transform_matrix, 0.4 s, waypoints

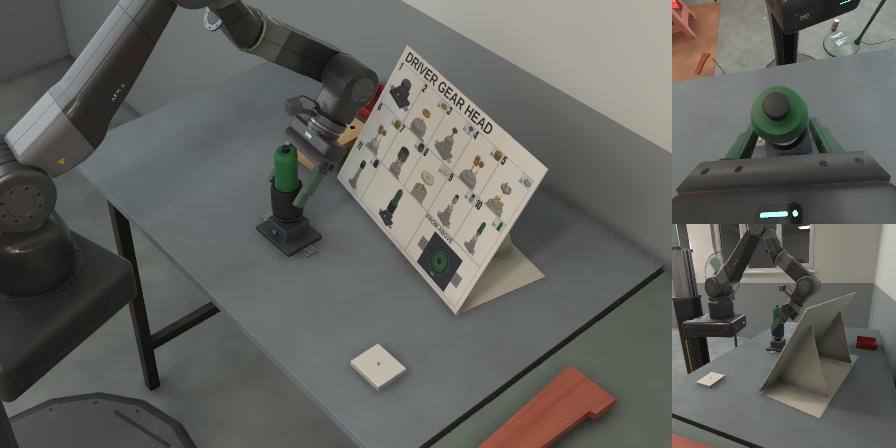R 445 -248 893, -59 21 -78, 33 94 0, 72. Base. Camera -607 -1080 2022, 61 42 -67, 57 -82 0
matrix: -0.736 0.334 -0.589 0.445 0.259 0.942 0.211 -0.248 0.625 0.003 -0.780 0.893; gripper: 0.072
base: 0.000 0.000 0.000

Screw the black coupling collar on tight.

matrix: -0.697 -0.448 -0.560 0.444 -0.348 0.894 -0.282 -0.248 0.627 -0.002 -0.779 0.893
